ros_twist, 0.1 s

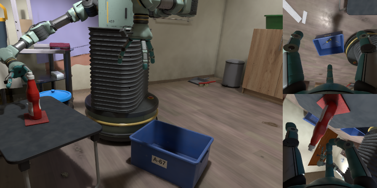R 541 -318 472, 31 83 -46, -94 35 0, 56, tips 0 -95 141, 6 2 144, -6 1 144. L 580 269 633, 0 0 -100, 0 -100 0, 142, tips 0 82 147, 71 -41 147, -71 -41 147. Camera 1393 482 775, -92 -22 -31, -25 97 4

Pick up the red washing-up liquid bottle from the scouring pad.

right_twist: {linear: {x: 0.017, y: 0.057, z: -0.017}, angular: {x: 0.00, y: 0.00, z: 0.00}}
right_gripper: {position: 0.041}
right_thumb: {thumb_x: 0.000, thumb_y: 0.000, thumb_z: 0.000}
right_index: {index_x: 0.000, index_y: 0.000, index_z: 0.000}
right_middle: {middle_x: 0.000, middle_y: 0.000, middle_z: 0.000}
left_twist: {linear: {x: 0.000, y: 0.000, z: 0.000}, angular: {x: 0.00, y: 0.00, z: 0.00}}
left_gripper: {position: 0.142}
left_thumb: {thumb_x: 0.000, thumb_y: 0.000, thumb_z: 0.000}
left_index: {index_x: 0.000, index_y: 0.000, index_z: 0.000}
left_middle: {middle_x: 0.000, middle_y: 0.000, middle_z: 0.000}
